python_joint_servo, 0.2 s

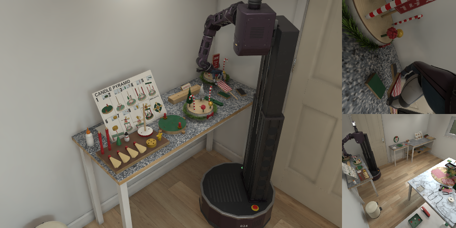R joints 40 61 -115 77 -83 65 -34, 108 -376 878, -34 46 -82, -82 -57 2, 35, tips 13 7 105, 13 71 106, 5 38 53, -8 34 48, -18 34 43. Torso joints 909. Base. Camera 500 1545 1949, -2 -82 -57, -100 4 -1
arm.servo_j([0.689, 1.073, -2.005, 1.339, -1.443, 1.135, -0.587])
arm.gripper.move(0.035)
arm.move_thumb(0.013, 0.007, 0.105)
arm.move_index(0.013, 0.071, 0.106)
arm.move_middle(0.005, 0.038, 0.053)
arm.move_ring(-0.008, 0.034, 0.048)
arm.move_little(-0.018, 0.034, 0.043)
torso.move(0.909)
base.move(0.000, 0.000, 0.000)

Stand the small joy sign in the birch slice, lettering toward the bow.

arm.servo_j([0.762, 1.182, -1.986, 1.526, -1.440, 1.172, -0.376])
arm.gripper.move(0.020)
arm.move_thumb(0.014, 0.029, 0.101)
arm.move_index(0.015, 0.049, 0.102)
arm.move_middle(0.005, 0.038, 0.052)
arm.move_ring(-0.009, 0.035, 0.047)
arm.move_little(-0.018, 0.035, 0.042)
